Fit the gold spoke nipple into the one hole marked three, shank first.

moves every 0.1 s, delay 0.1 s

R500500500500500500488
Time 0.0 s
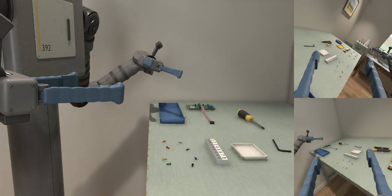C512 R479517372570507571571505430124e381563366 L521521508539507408415465461124e425556549

R506505509498496502500
R516513524494491505477
R524520535491486508500
R527523539488485509474e529492461
R525524538486485510500e534490459
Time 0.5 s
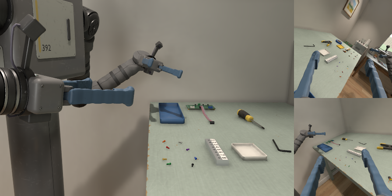C512 R485521379561515577578505437096e384562361 L521521508539507408415465461124e425556549

R524524535485485510488e539488459
R522524533484486510500
R521524531483486509487
R519524529482487508500
R518524527482487508488
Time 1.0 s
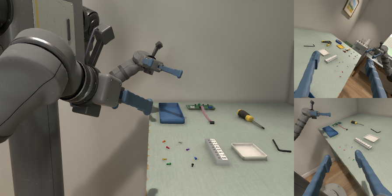C512 R494531394540540582589505455065e400557344 L521521508539507408415465461124e425556549

R517524525482487507500e552479475
R517524524481487506488e555478480
R517523523481487505500e555477485
R516523521480488505487e555476488
R514522520480488504500
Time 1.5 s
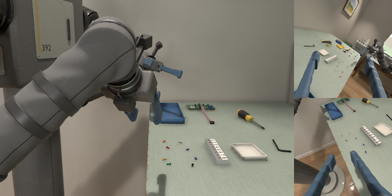C512 R501541405520564574596504472037e422548333 L521521508539507408415465461124e425556549

R514522519480488504488
R513522517480488503500
R513522516480488502500
R512521515480488501500
R511521514480488500500
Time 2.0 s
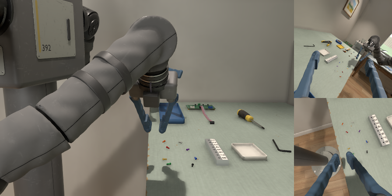C512 R507550412504583555599503488019e444537332 L521521508539507408415465461124e425556549

R510521513480489500500e544470509
R510521512480489499500e543466509
R509520511480489499500e542463510
R509520509480488498490e540462512
R508520507480488497500e538462515
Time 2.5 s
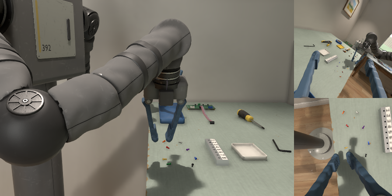C512 R511559418497596529600502504019e463524335 L521521508539507408415465461124e425556549

R507520505480489496500e535463517
R505517503482490496500e530468517
R503514502486492497500e523474515
R502509501490494498500
hold
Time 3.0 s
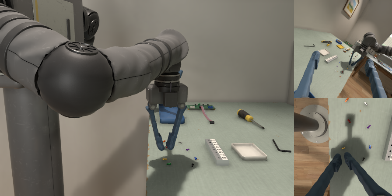C512 R514567419499600503598500519008e477510342 L521521508539507408415465461124e425556549

R501502500498499499500
hold
R500500500
hold
R499501501
R497505504500499500500e502497501
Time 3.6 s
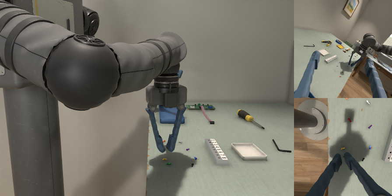C512 R514568419500600500598500521008e479508344 L521521508539507408415465461124e425556549

R495510508500497500500e503496503
R493513511501496500500e503499505
R492514512501496500500
R494512508
R497510505e501501502
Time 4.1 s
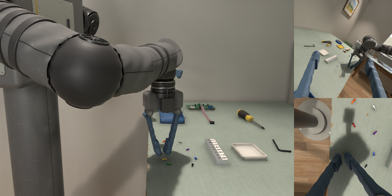C512 R512572423500600500597500524008e480507345 L521521508539507408415465461124e425556549

R499508501e502497500
R500507500e502495500
hold
hold
hold
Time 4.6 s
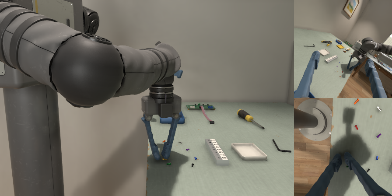C512 R511575424500600500597500525008e481507346 L521521508539507408415465461124e425556549

hold
R500502500
R500503500
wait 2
R501502500
R502503501
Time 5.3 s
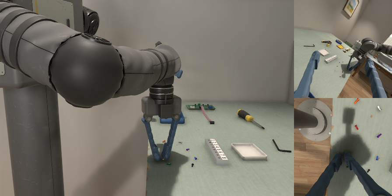C512 R511575423500600501597500525008e481507346 L521521508539507408415465461124e425556549

R503503501
R504503501
hold
R503503500
R503503501
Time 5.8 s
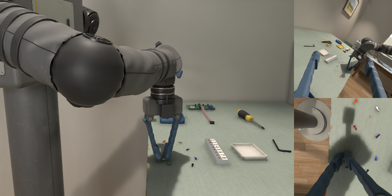C512 R512576424500600501597500525007e481507346 L521521508539507408415465461124e425556549

R503503501
R503504501
hold
R501503500
R501503500
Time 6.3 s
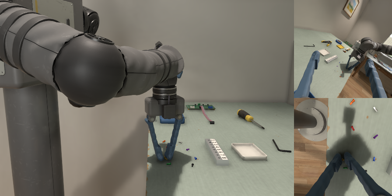C512 R514576424501600501597499525008e481507347 L521521508539507408415465461124e425556549

R501503500
R501502500
R501502500
hold
hold
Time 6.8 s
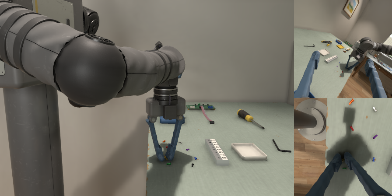C512 R514576424500600501597500525008e482507347 L521521508539507408415465461124e425556549

hold
R500501500500500500492
hold
hold
hold
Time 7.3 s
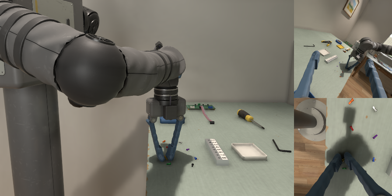C512 R514577424500600501597500525008e482507347 L521521508539507408415465461124e425556549

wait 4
R500500500
R500499500500500500510
R500499501500500500507
hold
hold
R500500500
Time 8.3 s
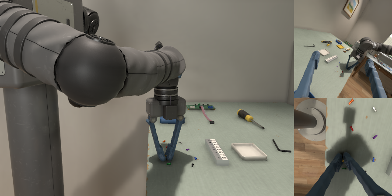C512 R514576424500600501597500525003e482507347 L521521508539507408415465461124e425556549

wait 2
R500499500
R500497500
hold
R500497500
hold
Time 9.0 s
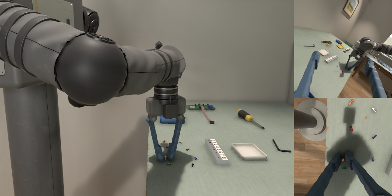C512 R514576425500600501597500525013e482507347 L521521508539507408415465461124e425556549

hold
hold
hold
R501501500
hold
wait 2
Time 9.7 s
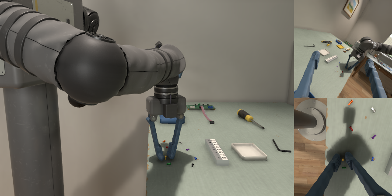C512 R514576424500600501597500525013e482506347 L521521508539507408415465461124e425556549

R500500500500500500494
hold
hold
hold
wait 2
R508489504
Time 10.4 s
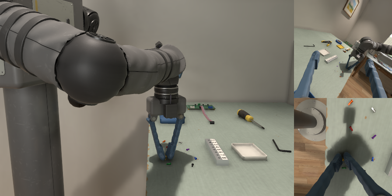C512 R515576424500600501597500525005e482507347 L521521508539507408415465461124e425556549

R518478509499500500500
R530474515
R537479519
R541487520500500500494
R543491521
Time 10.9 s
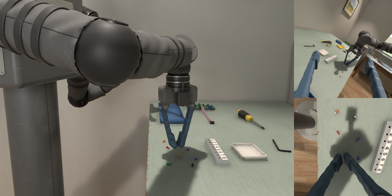C512 R524568429500600500597500525004e487501353 L521521508539507408415465461124e425556549

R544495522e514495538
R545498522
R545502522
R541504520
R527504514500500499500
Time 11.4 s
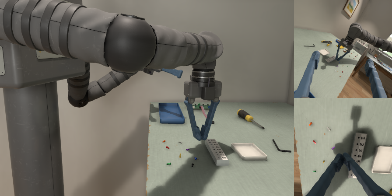C512 R543567438499600500597501525000e493498370 L521521508539507408415465461124e425556549

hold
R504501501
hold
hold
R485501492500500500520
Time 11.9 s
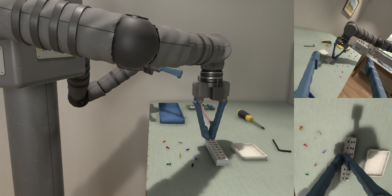C512 R548568441500600500597500525000e495497377 L521521508539507408415465461124e425556549

R470502483
R458504476
R455506474
R457508476
R461508478
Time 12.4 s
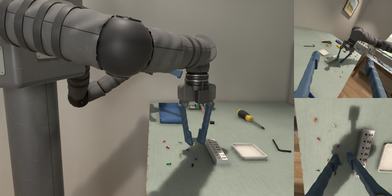C512 R535569433501600500597500525020e491499365 L521521508539507408415465461124e425556549

R470509483
R480509488e490510483
R489509494
R495509498500500500500
R497508499
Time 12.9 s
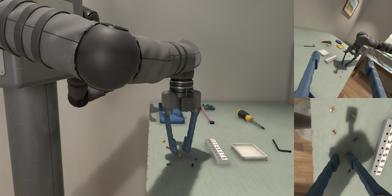C512 R525573428500600500597500525020e486503354 L521521508539507408415465461124e425556549

R498506499
R497504498
R496502499
R494501498
R494500499
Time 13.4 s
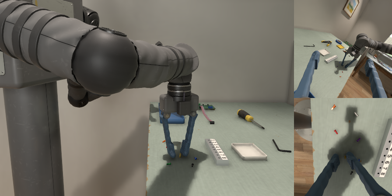C512 R523575427500600500597500525020e486504353 L521521508539507408415465461124e425556549

R494500499
R494499499
R494499498
R495498498
R497494499
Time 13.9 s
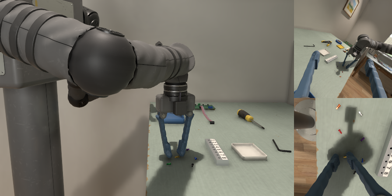C512 R521574427500600500597500525020e485504352 L521521508539507408415465461124e425556549

R499489499500500501489
R503485497
R507485494
R510489492500500500500
R511494491
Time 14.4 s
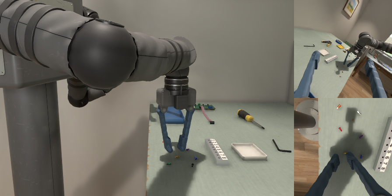C512 R521570425500600500597500525020e485502351 L521521508539507408415465461124e425556549

hold
hold
R501500499
hold
hold
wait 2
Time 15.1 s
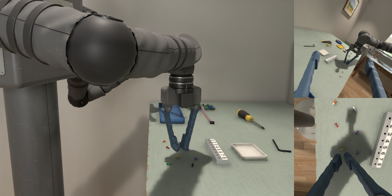C512 R524569423500600500597500525008e485500350 L521521508539507408415465461124e425556549

R501505505
R502510509500499500500
R503514513500498500500
R503515512500498500500
R502513509
R501511505
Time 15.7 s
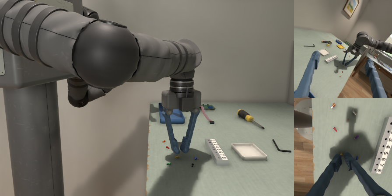C512 R525572427500600500596500527008e486502353 L521521508539507408415465461124e425556549

R500508502
R500507501
hold
hold
hold
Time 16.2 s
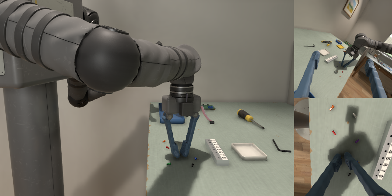C512 R525576428500600500596500527008e486504355 L521521508539507408415465461124e425556549

R499503499
R498504499
R497504499
R496504499e497506498
R496504499
R496504498
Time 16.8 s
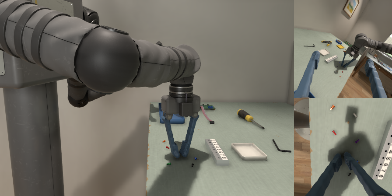C512 R525576428500600500596500527007e486504354 L521521508539507408415465461124e425556549

R496504498
R496504498
R496505498
R496505498
hold
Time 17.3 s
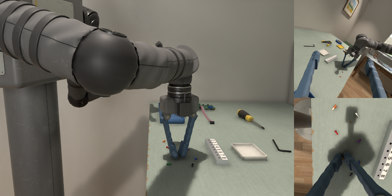C512 R524576428500600500596500527007e486505354 L521521508539507408415465461124e425556549

R497505498
R497505499
hold
R499503499
hold
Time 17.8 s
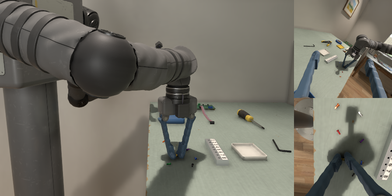C512 R522577427500600500596500527008e485505353 L521521508539507408415465461124e425556549

hold
R500502500500500500492
hold
hold
hold
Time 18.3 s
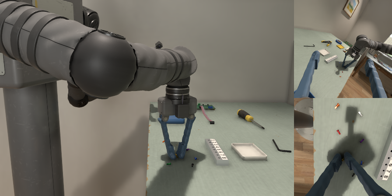C512 R522577427500600500596500527007e485505353 L521521508539507408415465461124e425556549

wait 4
R500501500
R500500500500500500510
R500500500500500500507
hold
hold
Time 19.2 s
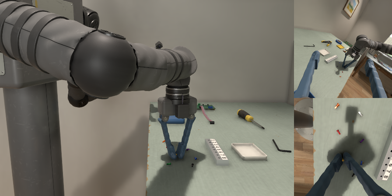C512 R522576427500600500596500527009e485505353 L521521508539507408415465461124e425556549

hold
R499499500
R500497500
hold
hold
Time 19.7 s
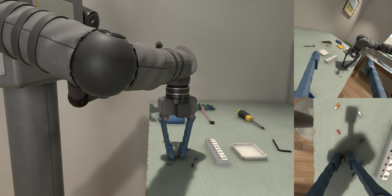C512 R522576427500600500596500527013e485505353 L521521508539507408415465461124e425556549

hold
hold
R500500500500500500494
hold
hold
hold
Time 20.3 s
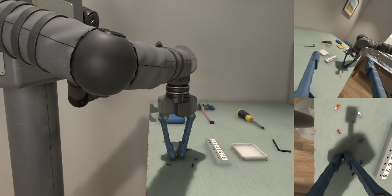C512 R522576427500600500596500527006e485505353 L521521508539507408415465461124e425556549

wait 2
R506489503
R513479507
R523475512
R528479515
R533486516
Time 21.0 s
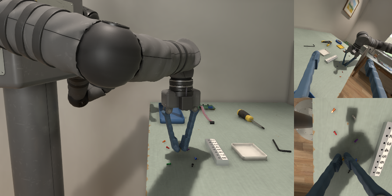C512 R526571429500600500596500527005e487501355 L521521508539507408415465461124e425556549

R535491517
R536495518e511495533
R537498518e510497535
R536501518e509499537
R535504517
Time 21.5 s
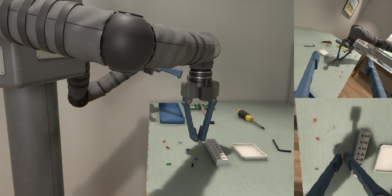C512 R540567436499600500596501527005e493497368 L521521508539507408415465461124e425556549

R527507514
R519508509
R510507504
hold
R501501501
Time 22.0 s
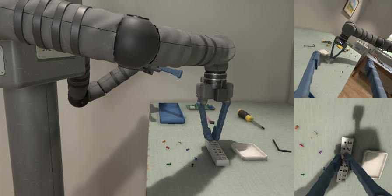C512 R551569441499600500596501527005e495497380 L521521508539507408415465461124e425556549

hold
R500500500
hold
R500502500
R499506502
R499507502
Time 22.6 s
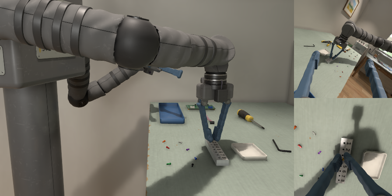C512 R551569441500600500596500527005e495497380 L521521508539507408415465461124e425556549

hold
hold
R500501500
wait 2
R500501500
R500503500
